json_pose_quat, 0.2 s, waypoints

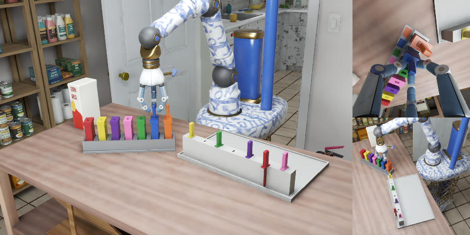R 504 -44 1127, 0 0 -100, 81 59 0, 26, tips 0 -21 146, 18 11 147, -18 10 147. Base. Camera 1478 784 1611, -74 -55 -38, -59 81 -4
{"arm": {"position": [0.504, -0.044, 1.127], "rotation": [0.002, 0.453, 0.891, 0.001], "gripper": 0.026, "thumb": [0.000, -0.021, 0.146], "index": [0.018, 0.011, 0.147], "middle": [-0.018, 0.010, 0.147]}, "base": [0.000, 0.000, 0.000]}

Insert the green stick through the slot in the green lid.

{"arm": {"position": [0.504, -0.043, 1.143], "thumb": [0.000, -0.020, 0.146], "index": [0.019, 0.011, 0.147], "middle": [-0.018, 0.011, 0.147]}, "base": [0.000, 0.001, 0.000]}
